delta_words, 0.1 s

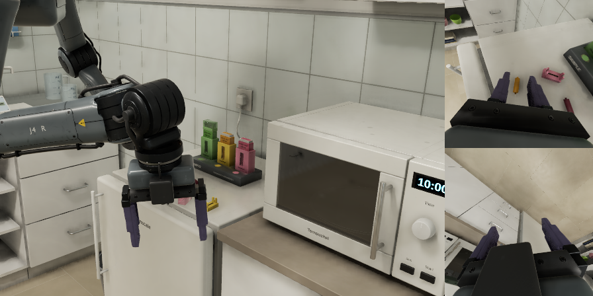R -75 362 663, 8 99 9, -99 9 -8, 94. L -213 567 1470, -17 67 73, 97 0 23, 38. Base. Camera 615, 1 31 95, 100 -2 0

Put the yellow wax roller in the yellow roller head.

R right 0 L left 2 down 20 away 5 close 19 B500500500
